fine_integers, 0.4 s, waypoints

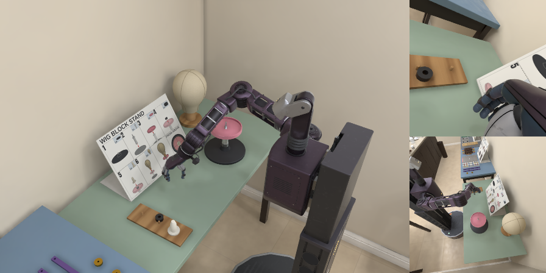R 494 88 116, -8 -1 -100, 77 64 -7, 45, tips 12 11 104, 17 69 105, 3 69 105, -11 69 102, -23 71 92. Base. Camera -241 983 1288, 42 -64 -64, -83 -55 0
49393,8765,11554,-13081,-27839,655,4518,1207,1081,10409,1737,6858,10537,340,6860,10532,-1090,6897,10212,-2338,7085,9190,0,0,0

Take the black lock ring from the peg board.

47332,23174,6812,-9366,-29961,-48,4524,1220,1055,10409,1733,6877,10537,343,6876,10532,-1087,6916,10214,-2327,7083,9191,-15,2,-1
